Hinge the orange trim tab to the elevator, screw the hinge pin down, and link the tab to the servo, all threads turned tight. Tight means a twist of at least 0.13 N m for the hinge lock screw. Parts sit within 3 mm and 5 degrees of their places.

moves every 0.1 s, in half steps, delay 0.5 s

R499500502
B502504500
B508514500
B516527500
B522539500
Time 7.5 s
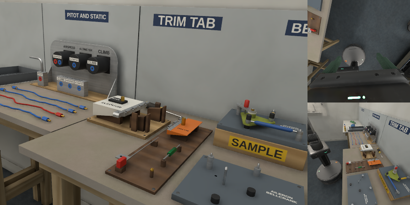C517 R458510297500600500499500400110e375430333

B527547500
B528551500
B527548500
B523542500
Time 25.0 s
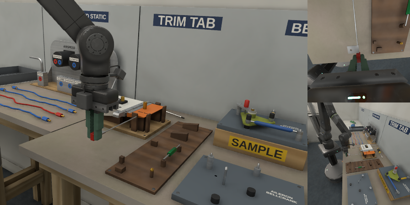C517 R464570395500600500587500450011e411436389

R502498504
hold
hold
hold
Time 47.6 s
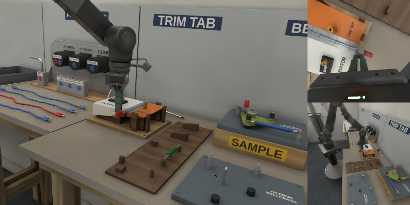C517 R476569446500600500474500404007e417446414

R498500496500622500500
R498500496500622500500
R498500496500614500510
R498500496499574502505
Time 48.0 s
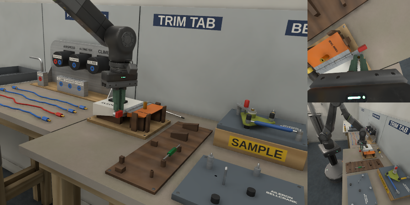C517 R476569446500600500405500470007e417446414

hold
R498500496500506500500
R498500499
hold
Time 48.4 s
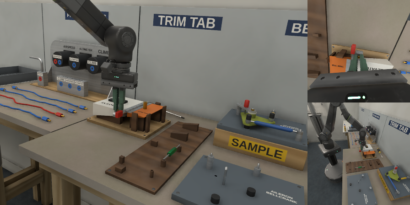C517 R476569446500600501410500544007e417445413

hold
hold
hold
R498498499500450500500
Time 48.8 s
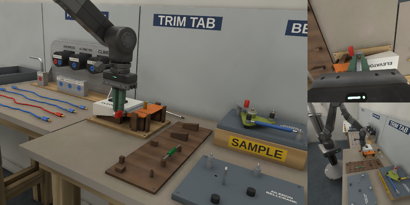C517 R475569445499600500417499555012e417446413

R497498500500400500500
R497498500500382500500
R498498499500380500500
R500498497500380500500
R498498496500380500500
R497498497500380500500
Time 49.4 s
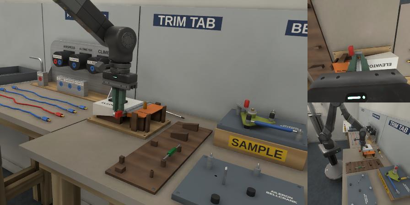C517 R476569446499600500406499533012e417446414

R498498499500380500500
R498498499500380500500
R498498499502380501500
R500498497502380501500
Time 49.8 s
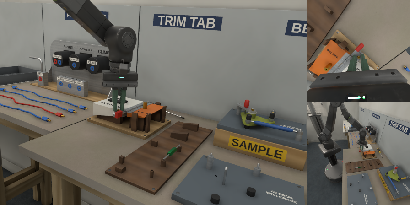C517 R476569446500600499415499448012e417446414

R500498497500380500500
R498498499500380500500
R498498499500380500500
R498498499500380500500
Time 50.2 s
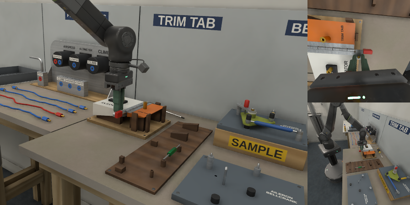C517 R475569446500600500498500400012e417446414

R497498497500378500500
R497498497501378498500
R500498497501380498500
R500498497500380500500
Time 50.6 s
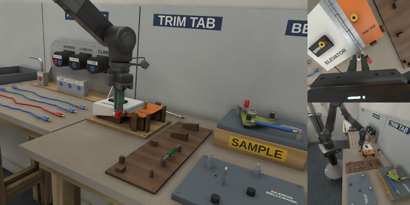C517 R476569446500600500576500435012e417446414

R498498499500380500500
R498498499500380500500
R498498499500380500500
R498498499500380500500
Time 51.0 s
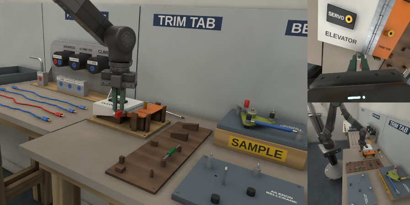C517 R475569446500600500600500509012e417445414

R497498497500380500500
R498498496500380500500
R498498496500388500488
R500500497500428500500
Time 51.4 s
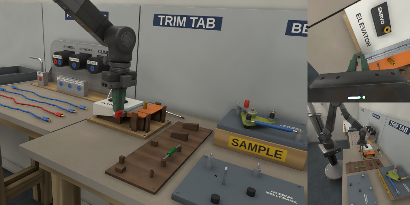C517 R475568446500600500556500583012e417446414

hold
hold
hold
hold
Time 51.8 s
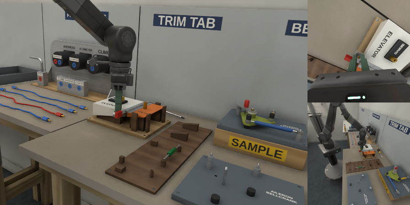C517 R475568446500600500472500596012e417445414

hold
hold
R498498496501548498500
R500498497501598498500
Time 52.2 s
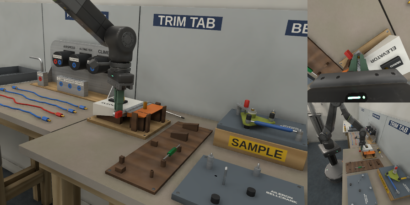C517 R475569446500600500452500588008e417446414

R500498497500620500500
R500498497500622500500
R498498496500622500500
R498498496500620500500
R498498496500620500500
R498498496500622500500
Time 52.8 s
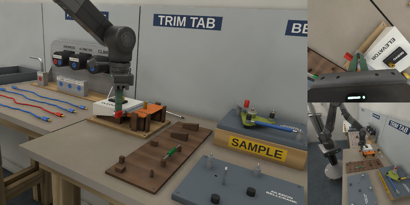C517 R475569446500600500496500600008e417445414

R498498496500622500500
R498498496500622500500
R498498496499622502500
R498498496499622502500
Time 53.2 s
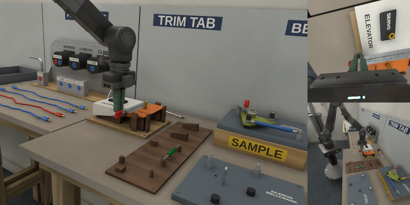C517 R475569446500600500575499566008e417445413

R498498496500620500500
R498498496500620500500
R498498496500622500500
R498498496500622500500
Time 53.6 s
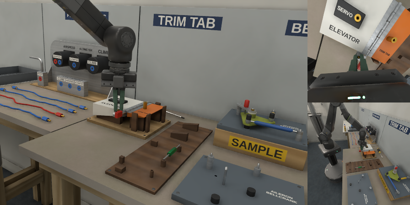C517 R476569446501600500599499483008e417445414

R498498496500622500500
R498498496499622502500
R498498496499622502500
R498498496500622500500
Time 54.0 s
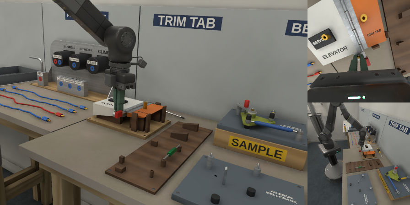C517 R476569446500600500549500413008e417445414

R498498496500620500500
R498498496500620500500
R498500496498622499500
R498500496498622499500
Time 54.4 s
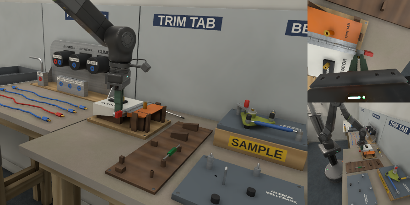C517 R476569446500600500463500407008e417446414

R497500497500622500500
R497500497500614500510
R498500496500572500505
hold
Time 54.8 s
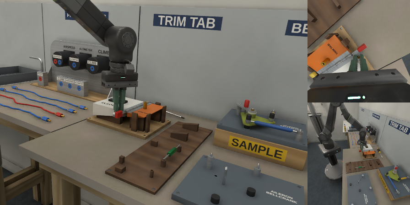C517 R476569446499600500404500471008e417446414

R498498499500504500500
hold
R498498499
hold
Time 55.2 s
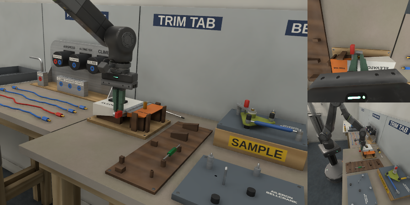C517 R475569446500600500414500551008e417446414

hold
hold
R498498499500450500500
R497498500500400500500
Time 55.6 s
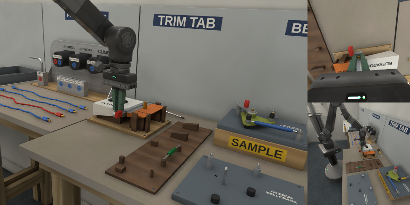C517 R475569446500600500417500555013e417446414

R497498500500382500500
R498498499500380500500
R500498497500380500500
R500498497500380500500
R498498499500380500500
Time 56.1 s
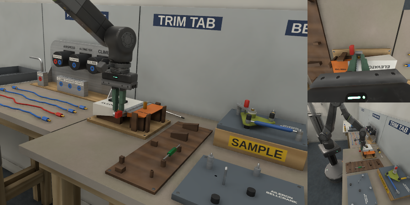C517 R475569446500600500403500522013e417446414

R497498497500380500500
R497498497500380500500
R500498497500378500500
R500500497500378500500
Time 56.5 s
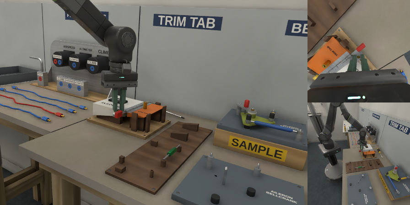C517 R475569446500600499421500439013e417446414

R498500499500380500500
R498498499500380500500
R498498499500380500500
R500498497500380500500
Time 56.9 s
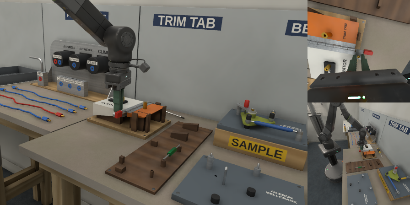C517 R475569446500600500499500400013e417446414

R498498499500380500500
R498498499500380500500
R498498499500380500500
R498498496500380500500
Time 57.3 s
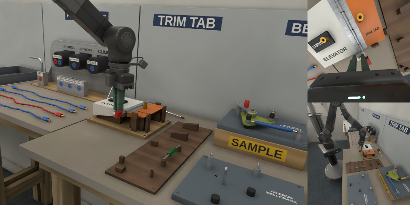C517 R475569446500600500577500436013e417446414

R497498497500380500500
R498498499500380500500
R498498499500378500500
R498500499500378500500
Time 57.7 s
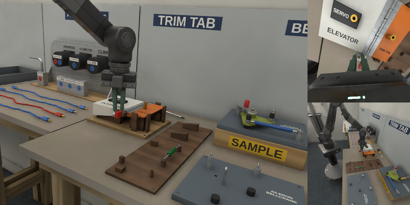C517 R475569446500600500598500519013e417446414

R497500497501380498500
R498498496501380498500
R499498494500388500487
R500498497500430500500
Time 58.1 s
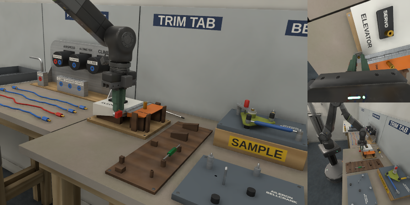C517 R475569446500600500546500589013e417446414

R498498499500474500500
R500498497
hold
hold
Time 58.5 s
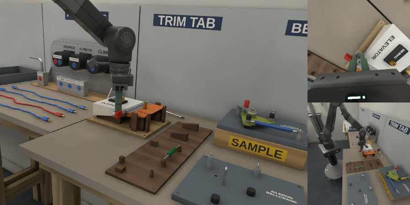C517 R475569446500600500462500592013e417446414

R500498497500550500500
R500498497500600500500
R500498497500620500500
R500498497500622500500
R500498497500622500500
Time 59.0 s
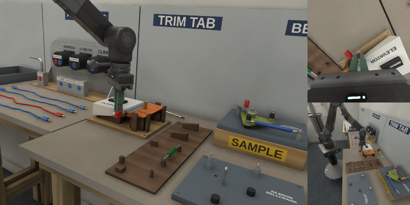C517 R475569446500600500451500587008e417446414

R500498497500622500500
R500498497498622499500
R498498496498622499500
R498498496500622500500
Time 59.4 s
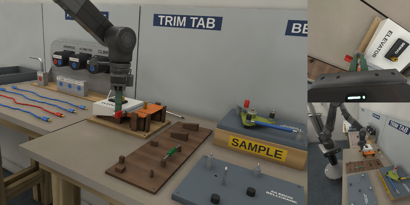C517 R475569446500600500518500598008e417446414

R498498496500622500500
R498498496500622500500
R498498496499622502500
R498498496499622502500
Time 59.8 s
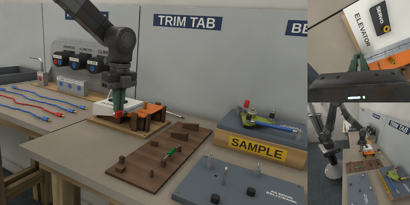C517 R475569446500600500588500548008e417446414

R498498496500622500500
R498498496500622500500
R498498496500622500500
R498498496500622500500
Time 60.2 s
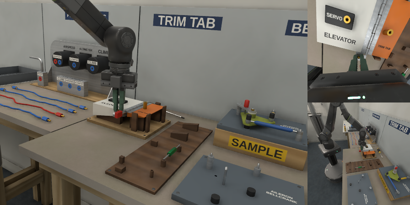C517 R476569446501600500592500462008e417446414

R498500496500622500500
R498500496500622500500
R497500497499622502500
R497500497499622502500
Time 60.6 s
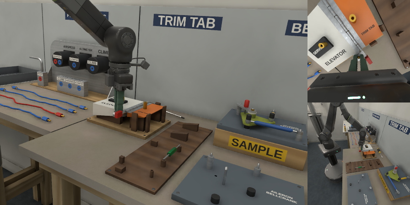C517 R476569446500600500528500404008e417446414

R497500497500620500500
R497500497500620500500
R497500497500620500500
R497500497500620500500
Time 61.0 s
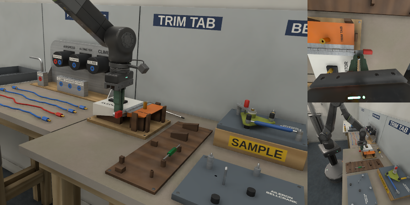C517 R476569446500600500443500418008e417446414

R497500497500614500510
R497500497500572500505
R500500497500526500500
hold
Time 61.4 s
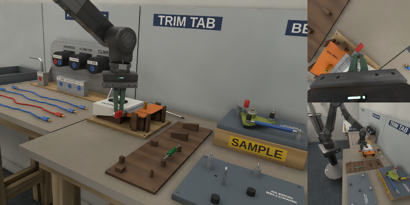C517 R476569446499600500400499493008e417446414

R498498499
hold
hold
hold
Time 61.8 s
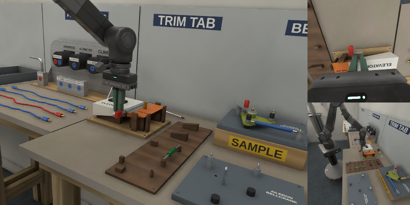C517 R475569446500600500417499555018e417446414

hold
hold
R498498499500452500500
R498498499500402500500
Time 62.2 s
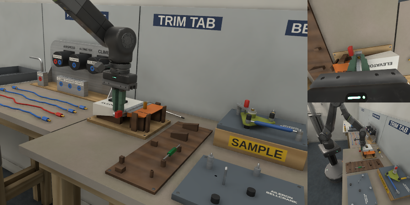C517 R475569446500600500417499555013e417446414

R498498499500380500500
R498498499500380500500
R497498497500380500500
R497498497500380500500
R500498497500380500500
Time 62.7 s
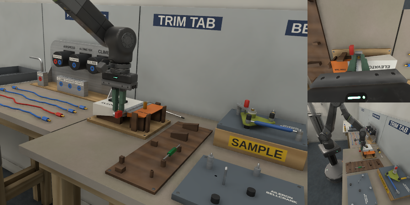C517 R475569446499600500403499523013e417446414

R500498497500380500500
R498498499500380500500
R498498499500380500500
R498500499500380500500
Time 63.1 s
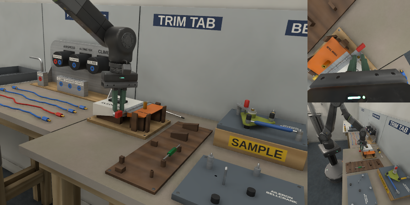C517 R475569446500600499421499439013e417446414

R500500497500378500500
R498498496500378500500
R497498497500380500500
R498498499500380500500
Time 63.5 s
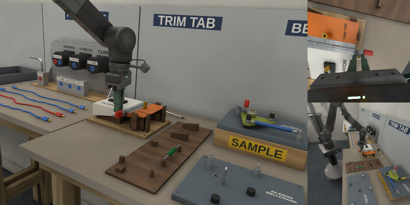C517 R475569446500600499498499400013e417446414

R498498499500380500500
R501498498500380500500
R498498499500380500500
R498498499500380500500
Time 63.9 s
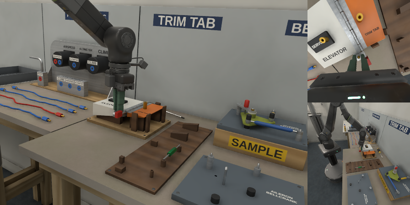C517 R475569446501600500577499436013e417446414

R498498499500380500500
R500500497500380500500
R500500497500380500500
R497498497500380500500
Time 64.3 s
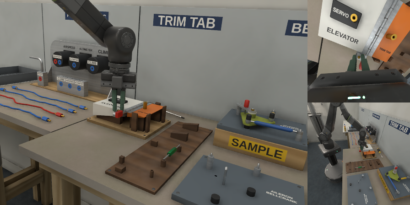C517 R475569446500600500598500519013e417446414

R497498497500380500500
R498498496502378501500
R500498497502386501487
R506498499501428498500
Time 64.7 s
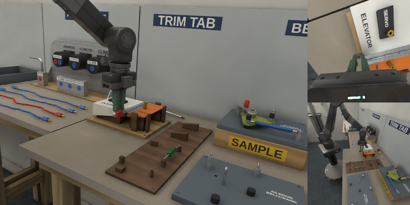C517 R476569446500600500547500588013e417446414

hold
hold
hold
hold
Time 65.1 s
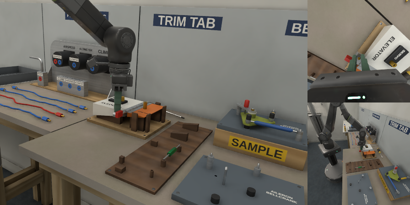C517 R475569446499600500456500590013e417446414

hold
hold
R500498497500550500500
R500498497500598500500
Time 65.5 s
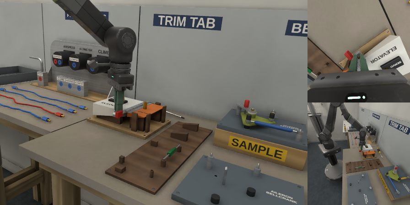C517 R475569446500600500452500588008e417446414

R500498497500618500500
R500498497500620500500
R500498497498622499500
R498498496498622499500
R498498496500622500500
R498498496500622500500
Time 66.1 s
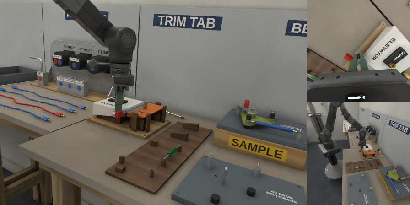C517 R475569446499600500496500600008e417446414

R498498496500622500500
R498498496498620499500
R498498496499620502500
R498498496499622502500
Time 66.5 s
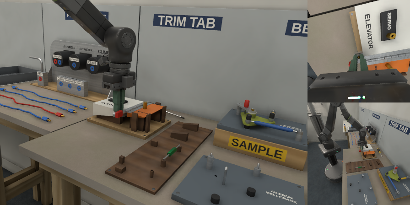C517 R475569446500600500575500566008e417446414

R498498496500622500500
R498498496500622500500
R498498496500622500500
R498498496499622502500
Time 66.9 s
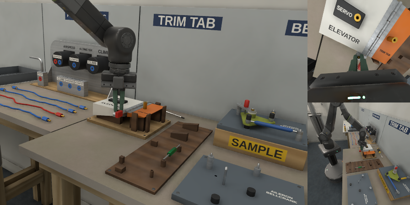C517 R476569446501600500599499483008e417446414

R498498496500620500500
R498498496500620500500
R498498496500622500500
R498498496499622502500
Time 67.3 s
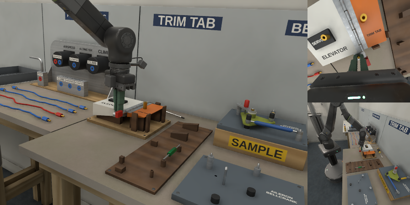C517 R476569446500600500548500412008e417446414

R498498496500622500500
R498498496500622500500
R498498496500622500500
R498498496499622502500
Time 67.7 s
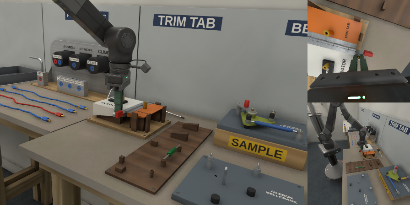C517 R476569446500600500463500407008e417446414

R497498497499620502500
R497498497498612499510
R498498496498572499505
hold
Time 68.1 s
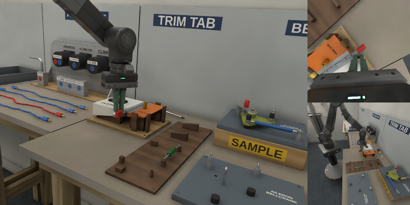C517 R476569446500600500404500471008e417446414

R498498499500504500500
hold
R498498499
hold
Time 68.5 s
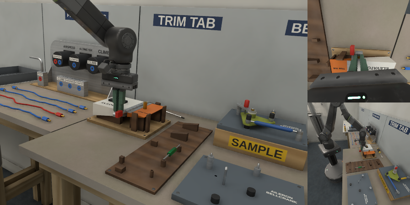C517 R475569446500600500416500553014e417446414

hold
R498498499500458500500
R497498500500414500500
R497498500500396500500
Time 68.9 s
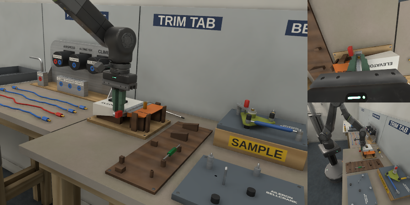C517 R476569446500600500417500555013e417446414

R498498499500396500500
R500498497500396500500
R500498497500394500500
R497498497500394500500
R497498497500396500500
